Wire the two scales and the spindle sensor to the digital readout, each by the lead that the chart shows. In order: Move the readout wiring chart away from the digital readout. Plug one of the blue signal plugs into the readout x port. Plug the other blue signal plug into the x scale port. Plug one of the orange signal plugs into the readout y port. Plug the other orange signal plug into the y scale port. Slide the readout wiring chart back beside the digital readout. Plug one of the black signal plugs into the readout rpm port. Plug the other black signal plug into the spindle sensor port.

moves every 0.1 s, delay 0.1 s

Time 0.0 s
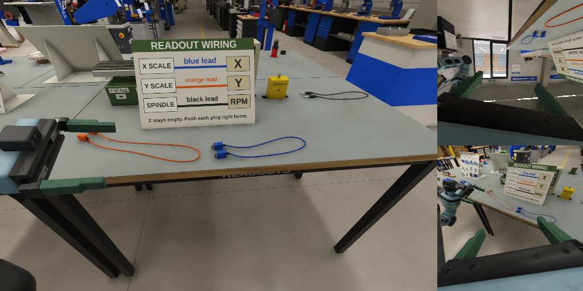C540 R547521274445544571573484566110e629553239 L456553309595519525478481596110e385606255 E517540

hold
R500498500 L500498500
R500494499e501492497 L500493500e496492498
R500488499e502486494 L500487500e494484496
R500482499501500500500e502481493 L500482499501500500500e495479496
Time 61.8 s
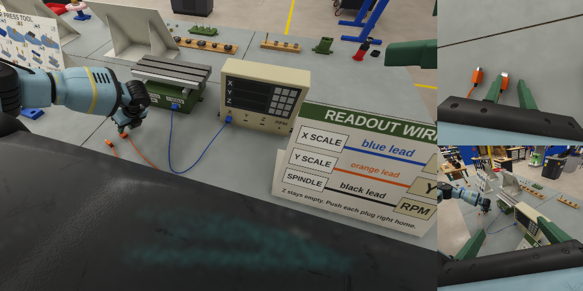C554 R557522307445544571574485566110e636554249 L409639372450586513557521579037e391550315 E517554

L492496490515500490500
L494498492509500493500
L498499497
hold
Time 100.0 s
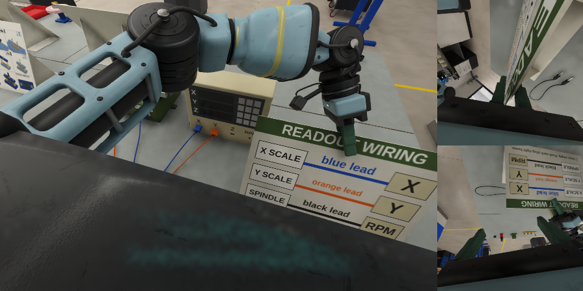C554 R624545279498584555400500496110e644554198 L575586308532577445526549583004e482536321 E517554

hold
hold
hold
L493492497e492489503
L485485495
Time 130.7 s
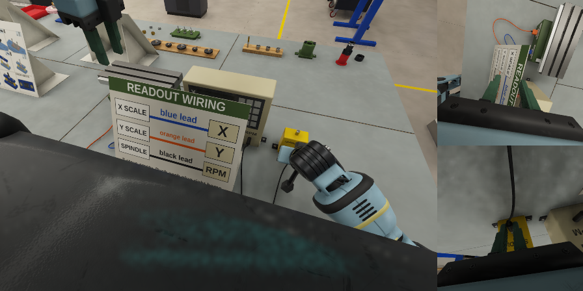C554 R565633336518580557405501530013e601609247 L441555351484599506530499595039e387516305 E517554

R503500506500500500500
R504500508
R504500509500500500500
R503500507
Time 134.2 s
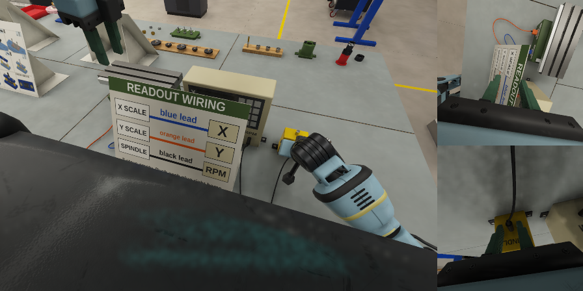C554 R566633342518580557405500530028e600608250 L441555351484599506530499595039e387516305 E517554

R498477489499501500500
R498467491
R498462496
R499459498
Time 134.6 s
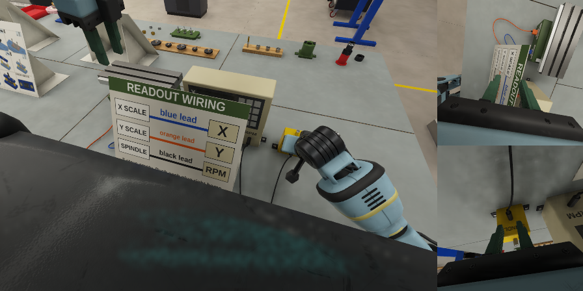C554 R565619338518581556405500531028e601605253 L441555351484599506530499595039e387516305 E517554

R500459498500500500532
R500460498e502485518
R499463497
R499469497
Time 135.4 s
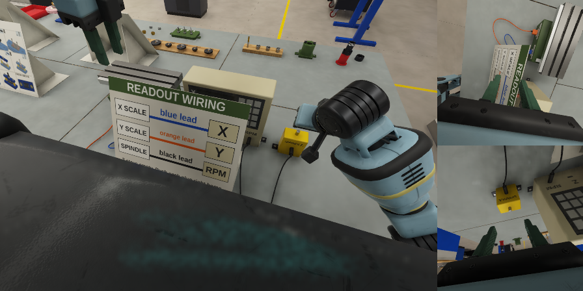C554 R565595336518581556405500531060e600597263 L441555351484599506530499595039e387516305 E517554

hold
hold
hold
hold
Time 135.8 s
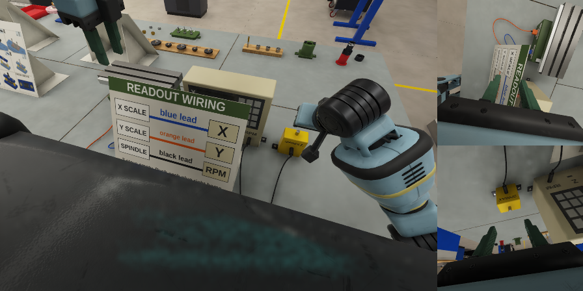C554 R565595336518581556405500531060e600597263 L441555351484599506530499595039e387516305 E517554

hold
hold
hold
hold
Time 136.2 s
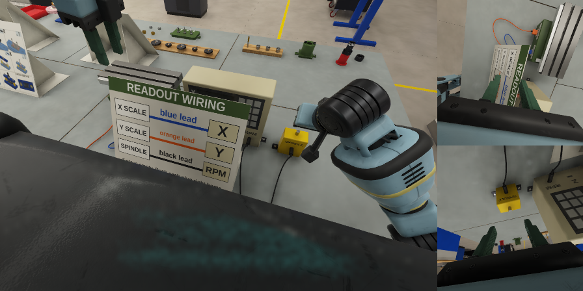C554 R565595336518581556405500531060e600597263 L441555351484599506530499595039e387516305 E517554

done
